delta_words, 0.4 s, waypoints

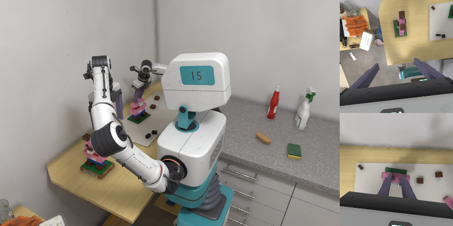R -209 855 1474, -28 94 20, 58 0 81, 31. L -242 625 871, 0 100 0, 46 0 89, 128. Base. Camera 1004, 0 55 84, 100 0 0

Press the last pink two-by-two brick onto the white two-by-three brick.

R open 10 L left 1 away 2 tipaway 0 B500500500
